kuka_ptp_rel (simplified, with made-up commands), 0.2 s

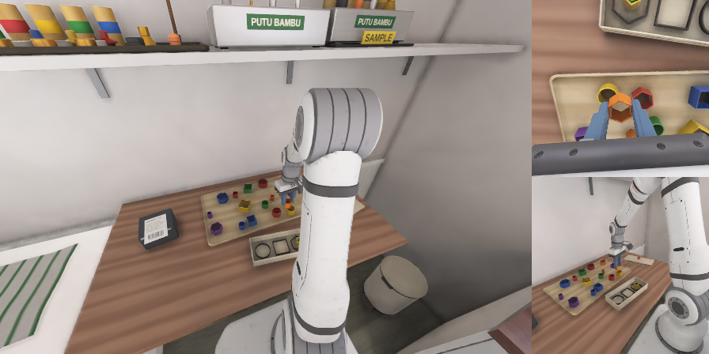R joints 20 16 118 0 45 -25, 473 -148 91, 1 0 -100, -10 100 0, 31. Torso joints 481. Base. Camera 5 121 645, 74 -27 -62, -34 -94 0

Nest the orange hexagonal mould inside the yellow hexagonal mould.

PTP_REL {A1 1.84, A2 -5.28, A3 7.49, A4 0.04, A5 -1.88, A6 1.45}
GRIP(29.6)
